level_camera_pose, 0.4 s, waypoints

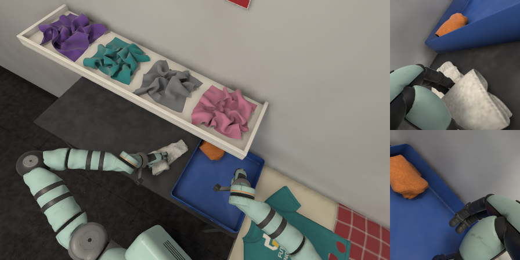R 256 824 199, 0 100 0, 46 0 89, 43, tips 12 11 105, 17 67 105, 3 67 105. L -61 949 302, 11 99 7, -83 13 -54, 72, tips 13 2 105, 17 -82 106, 3 -82 105. Base. Camera 1776, 10 89 45, 99 -12 0
R564706300500600500546500589043t500500500i500500500m500500500 L485737325511599507417513446072t500500500i500500500m500500500 B500500500

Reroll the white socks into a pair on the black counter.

Rm500499500 L486736326500600501416500445062t500494501i500503501m500502500
